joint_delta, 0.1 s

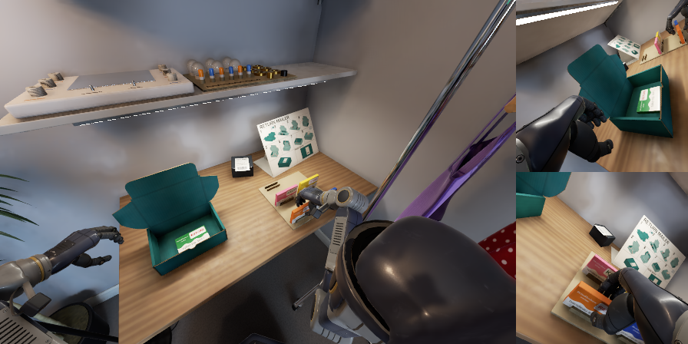R joints 66 12 -12 106 38 -86 -45, 398 -443 74, 17 0 -99, 99 -1 17, 32, tips 15 22 124, 21 69 126, 4 69 126, -12 71 122, -27 71 109. L joints 0 32 28 92 43 -100 -61, 538 197 150, 24 -28 -93, -60 71 -37, 33, tips 14 -23 124, 21 -70 125, 4 -70 125, -13 -72 122, -28 -73 110. Torso joints 580. Base. Camera 106 -45 651, 66 -40 -64, -52 -86 0

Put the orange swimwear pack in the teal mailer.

R500495501500502506493491t500504500i500494500m500494500r500495500l500495500 L500500500500500500500499t500500499i500500500m500500500r500500500l500500500 B500500500
